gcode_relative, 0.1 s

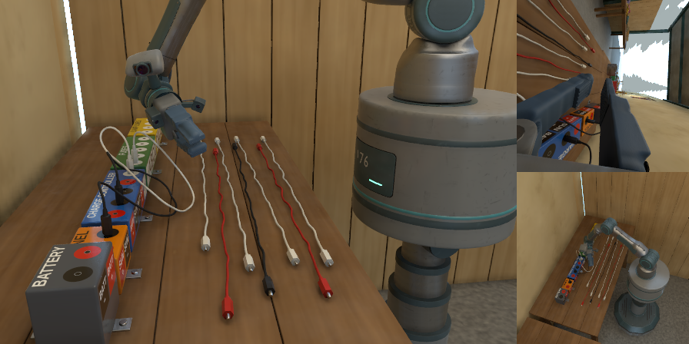R 515 -47 934, -23 93 -27, 22 32 92, 17. Base. Camera 670 762 1160, -31 -89 -34, -95 33 0

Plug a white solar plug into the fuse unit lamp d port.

G91 G1 X3.0 Y12.5 Z-1.4 A-3.3 B-3.5 C5.6 S17.2
